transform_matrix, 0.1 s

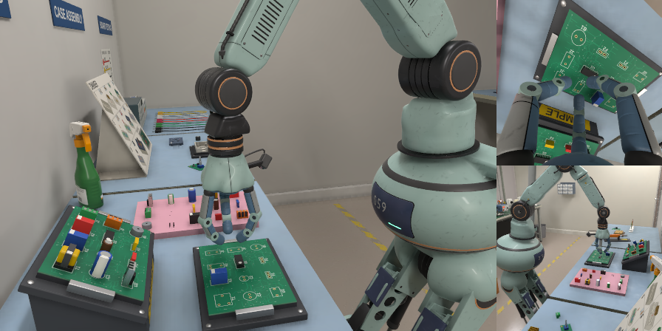R 459 84 77, 0 0 -100, 8 100 0, 26, tips 0 -21 146, 18 10 147, -18 10 146. Base. Camera 587 687 400, -25 -92 -31, -96 27 -3
matrix: -0.996 0.084 0.001 0.459 0.084 0.996 0.001 0.084 -0.001 0.001 -1.000 0.077; gripper: 0.026; thumb: 0.000 -0.021 0.146; index: 0.018 0.010 0.147; middle: -0.018 0.010 0.146
base: 0.000 0.000 0.000

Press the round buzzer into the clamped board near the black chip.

matrix: -0.996 0.084 0.000 0.485 0.084 0.996 0.001 0.048 0.000 0.001 -1.000 0.092; gripper: 0.028; thumb: 0.000 -0.022 0.146; index: 0.019 0.011 0.147; middle: -0.019 0.011 0.147
